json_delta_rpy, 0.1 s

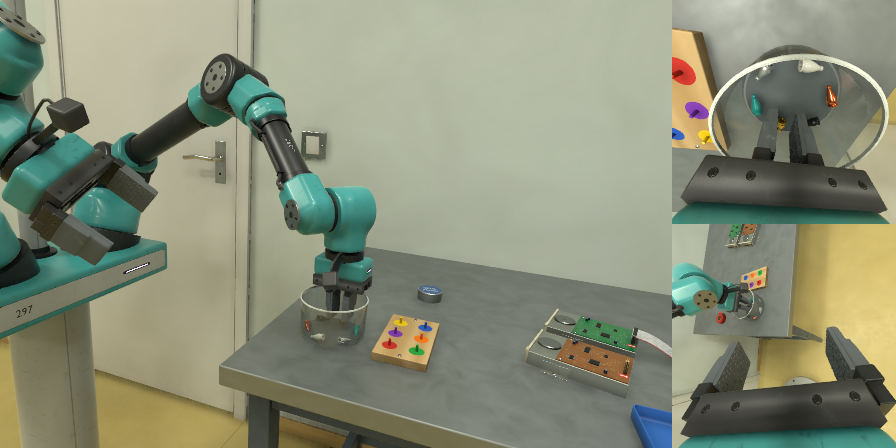R 557 -317 248, 66 42 -62, 21 -90 -38, 94. L 730 11 38, 0 0 -100, -100 7 0, 18. Camera 953 -705 378, -31 92 -23, 94 33 6

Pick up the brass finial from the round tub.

{"left": {"position": {"x": 0.3, "y": -1.6, "z": -3.0}, "rotation": {"roll": 0.0, "pitch": 0.0, "yaw": 0.8}}}
